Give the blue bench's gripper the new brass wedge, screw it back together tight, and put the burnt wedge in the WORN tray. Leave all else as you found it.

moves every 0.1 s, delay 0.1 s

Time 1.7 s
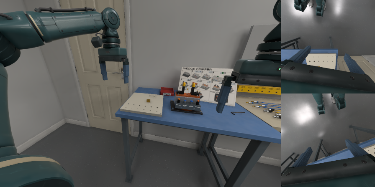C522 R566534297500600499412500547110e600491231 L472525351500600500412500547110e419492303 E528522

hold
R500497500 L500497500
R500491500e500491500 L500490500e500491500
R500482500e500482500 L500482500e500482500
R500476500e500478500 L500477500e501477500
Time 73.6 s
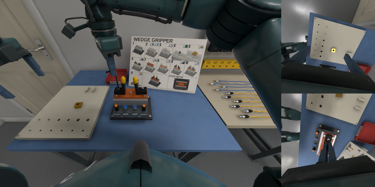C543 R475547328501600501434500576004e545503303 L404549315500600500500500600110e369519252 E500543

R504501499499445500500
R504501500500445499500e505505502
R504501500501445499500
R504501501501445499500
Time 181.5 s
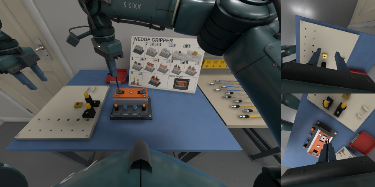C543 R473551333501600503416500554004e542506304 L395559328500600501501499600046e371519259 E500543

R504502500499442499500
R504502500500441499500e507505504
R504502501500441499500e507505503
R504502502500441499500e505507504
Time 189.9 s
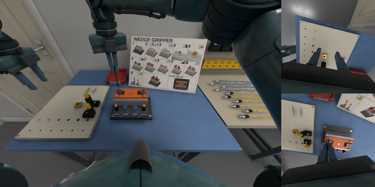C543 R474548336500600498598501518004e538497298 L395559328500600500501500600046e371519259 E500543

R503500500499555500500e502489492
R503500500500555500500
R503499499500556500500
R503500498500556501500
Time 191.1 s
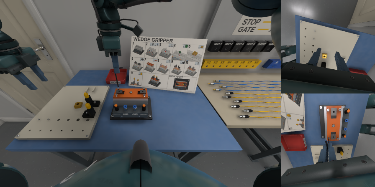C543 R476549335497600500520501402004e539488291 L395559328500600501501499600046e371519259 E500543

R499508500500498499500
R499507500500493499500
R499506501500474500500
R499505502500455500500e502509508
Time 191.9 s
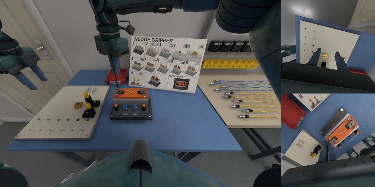C543 R475550336499600498593501463004e539495297 L395559328500600501501499600046e371519259 E500543

R497505500500444500500
R497505500500444500500
R497505499500444499500
R497505499500444499500
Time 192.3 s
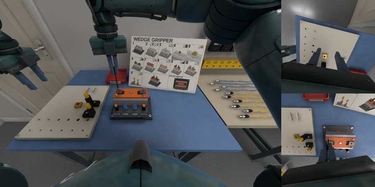C543 R473550336500600498590501543004e538499299 L395559329500600501501499600046e371519259 E500543

R497505498500444499500e498506503
R498505497500444500500
R499505497500444500500
R499505497500444499500
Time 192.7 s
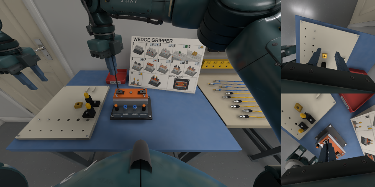C543 R473550335502600499529500596004e538502301 L395559329500600501501499600046e371520259 E500543

R500505497500444499500
R501501496499444500500
R502501497499444500500
R502501497499445500500
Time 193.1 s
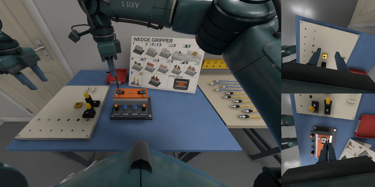C543 R473551333502600501448500585004e540505303 L395559328500600500501500600046e371519259 E500543

R502501498500445500500e506504503
R503501498500445500500
R503501499500445500500
R503501500500445499500
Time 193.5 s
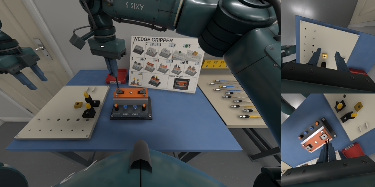C543 R474551333501600503402500519004e543506304 L395559328500600501501499600046e371519259 E500543

R503501500500445499500
R503501501500445500500
R503501502499445500500
R502500502500452499500
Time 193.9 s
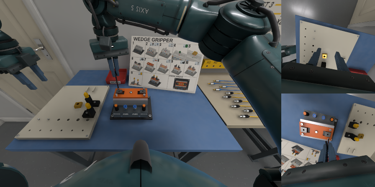C543 R475551333499600502419500441004e545510306 L395559328500600501501499600046e371519259 E500543

R500495500500491500500
R499490499500532500500e497488495
R498491498500551500500e495485493
R496496498500555500500
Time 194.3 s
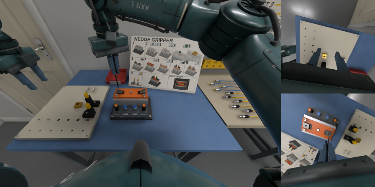C543 R475548333500600503407501463004e544507305 L395559329500600501501499600046e371519259 E500543

R496499500500556501500
R497500501500555501500
R497500501500555501500
R497500501500556500500
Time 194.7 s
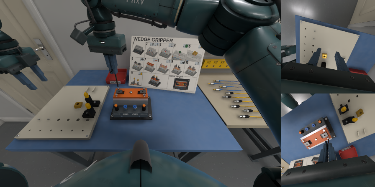C543 R473548333501600502410500544004e541505303 L395559328500600500501500600046e371519259 E500543

R497500502499556500500
R498500503500555500500
R499500503500555501500e496493496
R499500503500555501500
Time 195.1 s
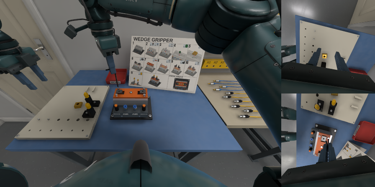C543 R473548334502600500472501596004e538502301 L395559328500600501501499600046e371519259 E500543

R500500503500555500500
R500500503500555500500
R501500504500556500500
R502500503500556500500
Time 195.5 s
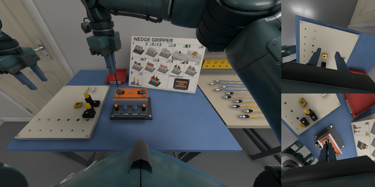C543 R473548335502600498553501585004e537501300 L395559328500600501501499600046e371519259 E500543

R503500502500555500500e501491495
R503499502500555500500
R503499502500555501500
R503500501500556501500
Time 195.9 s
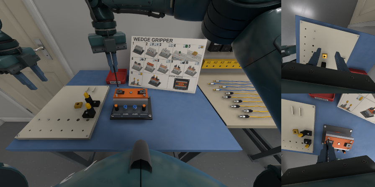C543 R474548336500600498598501518004e538497298 L395559328500600501501499600046e371519259 E500543

R504500500500556500500
R503500499499555500500
R503500498500555500500e501487491
R503500498500555500500
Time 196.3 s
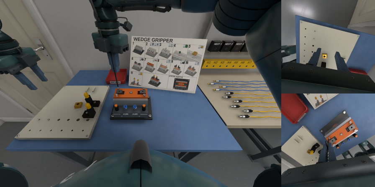C543 R475548336498600499580501439004e539493295 L395559328500600500501500600046e371519259 E500543

R502499497500555500500
R501500497499552500500
R501500498500533500500
hold
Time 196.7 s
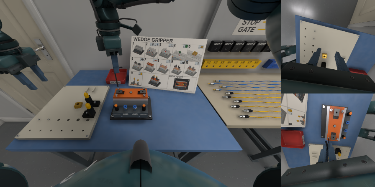C543 R476548335498600500522501403004e538488291 L395559328500600500501500600046e371519259 E500543

hold
hold
R500504501499503501500
R500507501499506501500
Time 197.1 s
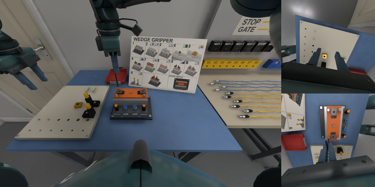C543 R476549335497600500519500402004e539488291 L395559328500600501501499600046e371519259 E500543

R500509500500503501500
R500507500500495500500
R499506501500474500500
R499505503500454499500
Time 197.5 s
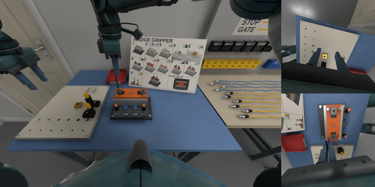C543 R476550336496600500532501405004e539490293 L395559329500600501501499600046e371519259 E500543

R498505503500445499500
R498505502500444499500e498513509
R498505502500444499500e496512507
R497505501500443499500e496512507
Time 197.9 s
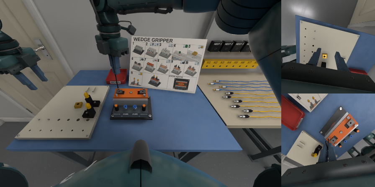C543 R475550336498600497591501458004e539495297 L395559328500600501501499600046e371519259 E500543

R497505501500443499500
R497505500500443499500
R497505499500443499500
R498505499500444499500
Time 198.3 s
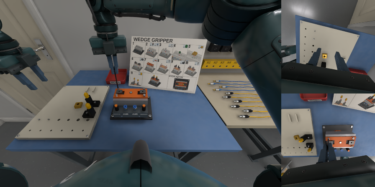C543 R473550336501600497591500540004e537499299 L395559329500600501501499600046e371519259 E500543

R498505498500444500500
R499505498500443500500
R499505498500443499500
R499505497500443499500
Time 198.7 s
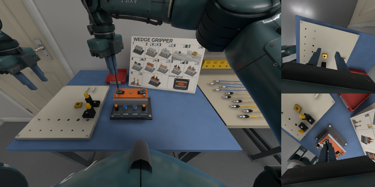C543 R473550335503600499531500595004e537502301 L395559329500600501501499600046e371519259 E500543

R500505497500443499500e504503502
R501503497500443500500
R502501497500444500500
R503501498500444499500
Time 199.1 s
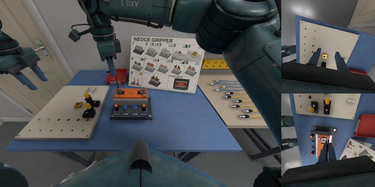C543 R473551334502600502450500586004e539504302 L395559328500600501501499600046e371519259 E500543

R503501498500444499500
R503501499500444499500
R504501500500445500500
R504501500500445500500
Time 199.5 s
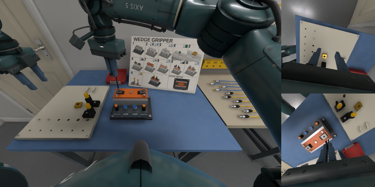C543 R474551333500600503402500520004e543507304 L395559328500600501501499600046e371519259 E500543

R504501501501444499500
R503501502501444499500e505505503
R503501503500445500500
R502500503500452500500
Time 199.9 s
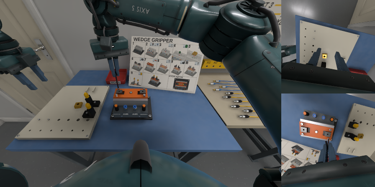C543 R475551333498600502419500441004e545510306 L395559329500600501501499600046e371519259 E500543

R500495501501488500500
R498490499501528500500
R498490499501547500500
R497497499500550500500
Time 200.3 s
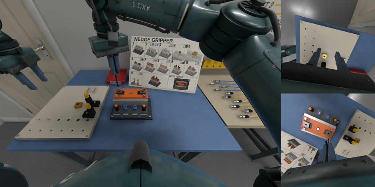C543 R475548333499600504409500458004e544508305 L395559328500600501501499600046e371519259 E500543

R497500499499551501500
R497500500500551501500e494491495
R497500500500550500500
R497500500500550500500
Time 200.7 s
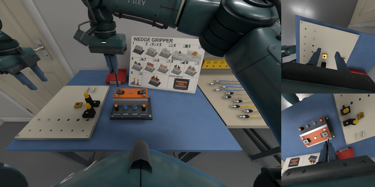C543 R474548333501600503405500532004e541505303 L395559328500600500501500600046e371519259 E500543

R498500502500551501500
R498499502500551501500
R498500502500550500500
R498500502500547500500
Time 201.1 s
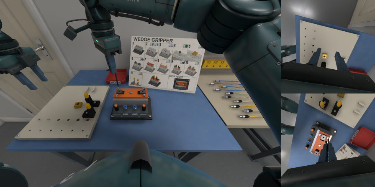C543 R473548334503600502454500589004e538503301 L395559328500600501501499600046e371519259 E500543

R499500502500530500500
hold
R500500500500501500500
hold
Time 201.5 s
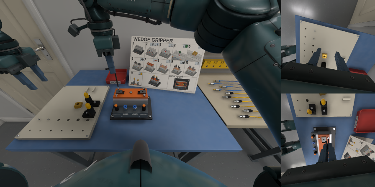C543 R472548334503600501479500598004e537503301 L395559328500600501501499600046e371519259 E500543

R501501500
R502504500500501502500
R503507500499501503500
R503507500499498502500
R501507500500493501500
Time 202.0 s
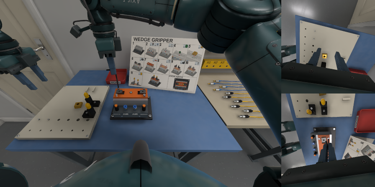C543 R473550334501600500480500598004e541503302 L395559328500600501501499600046e371519259 E500543

R500506499500477500500e502502501
R501505498499459499500
R502505497499451499500
R502505497499449499500
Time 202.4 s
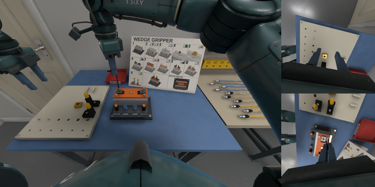C543 R474550334500600501441500581004e542504303 L395559328500600501501499600046e371519259 E500543

R503505497499449499500
R503505497499449499500
R504505498498449499500
R504504498498449499500
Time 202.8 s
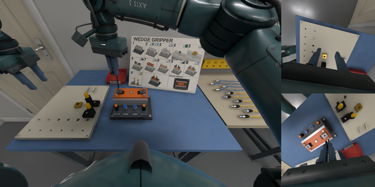C543 R475550333500600502402499519004e544507305 L395559328500600501501499600046e371519259 E500543

R504504499499449499500
R504504500499449498500e502504502
R504504501499449498500
R503503501499457498500
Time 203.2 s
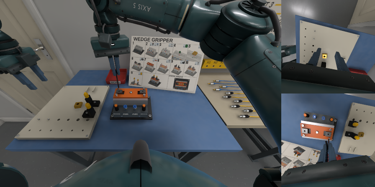C543 R476550333499600501416500446004e546509306 L395559329500600501501499600046e371519259 E500543

R501498500499494499500
R499493498499535499500
R497492497499554500500
R496496498500557500500
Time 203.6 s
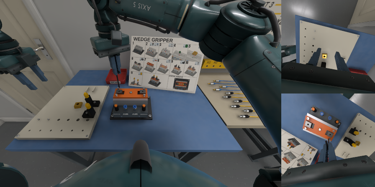C543 R476548333500600501410500456004e544508305 L395559328500600500501500600046e371519259 E500543

R496499500500558500500
R496500501500558500500
R496500501500558501500
R497500502500558501500e496491495
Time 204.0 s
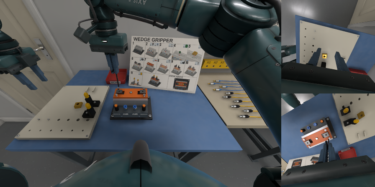C543 R475547333501600500408501540004e542505303 L395559328500600500501500600046e371519259 E500543

R497500503500558501500
R498500504500558500500
R499500504500558500500
R499500504500558500500
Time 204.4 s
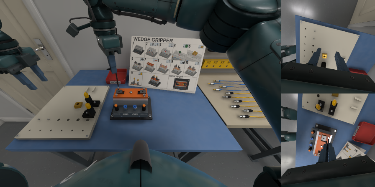C543 R474548334501600500472500596004e540502301 L395559328500600500501500600046e371519259 E500543

R500500503500558501500
R501500503500559501500
R503499504500559500500e499490494
R503500503500558500500e498490494
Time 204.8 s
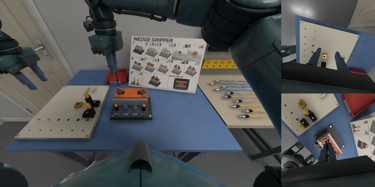C543 R474547336500600500556500583004e539499299 L395559328500600501501499600046e371519259 E500543

R503500502500558500500
R504500502500558500500
R504499501500558500500
R504500500500554500500
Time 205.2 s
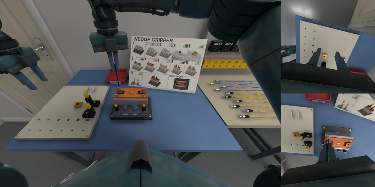C543 R475547337500600500599500510004e539495297 L395559328500600500501500600046e371519259 E500543

R503500500500534500500
R501500500
R500500500500502500500
hold
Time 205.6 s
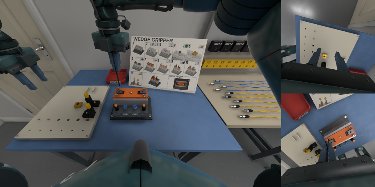C543 R476547337500600500595500470004e540494296 L395559328500600501501499600046e371519259 E500543

hold
R497504500499500501500
R495508499498499502500
R496510499498497501500
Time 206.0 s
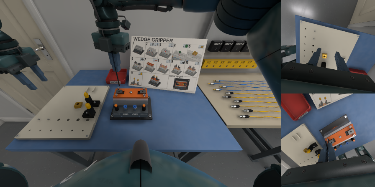C543 R475549337499600499595500469004e539495297 L395559328500600501501499600046e371519259 E500543

R498508500499492500500e498502501
R498505501500474500500
R497504500501455500500
R496504500501446499500
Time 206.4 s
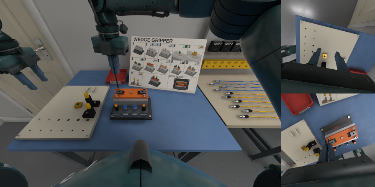C543 R474550337499600497600501496004e538497298 L395559329500600501501499600046e371520259 E500543

R497504499500443499500
R497504498500443500500
R498504498500443500500
R498504497500443500500
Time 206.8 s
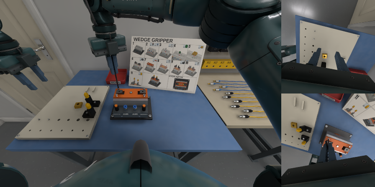C543 R473550336501600498570500572004e537501300 L395559328500600501501499600046e371520259 E500543

R499504497500444500500
R500504497500444499500e502504503
R500504497500443499500e502504503
R501504497500443499500e504506504
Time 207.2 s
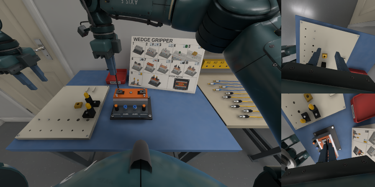C543 R472550334502600500493500600004e538503302 L395559329500600501501499600046e371520259 E500543

R502504497499443499500e506507504
R503504498499443499500e507507505
R504504498500443499500e508507505
R504504499500444499500e508507505
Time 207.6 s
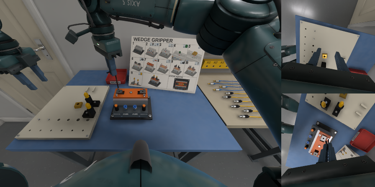C543 R473550333502600502421500561004e541505303 L395559329500600501501499600046e371520259 E500543

R504504500500444499500e507508505
R504504501499443499500e507508505
R504504501500443499500
R503504502500444499500
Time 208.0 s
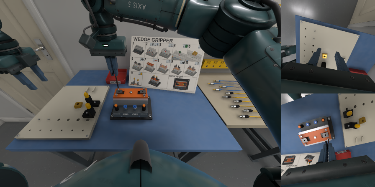C543 R475550333500600503402500482004e544508305 L395559329500600501501499600046e371519259 E500543

R503504503500447499500
R502504502500467499500
R501504501500488500500
hold
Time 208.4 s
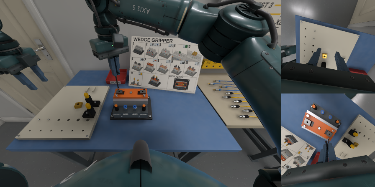C543 R475550333498600502429500429004e545510306 L395559328500600501501499600046e371520259 E500543

hold
R499498500500523499500
R498494499500546499500
R502493498500554500500
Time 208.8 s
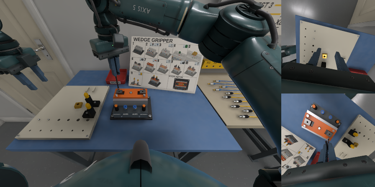C543 R475549333500600502415501447004e544508305 L395559328500600500501500600046e371519259 E500543

R508496498500555501500
R513497501500555501500e510489497
R514498501499555500500e510488496
R515497501499555500500
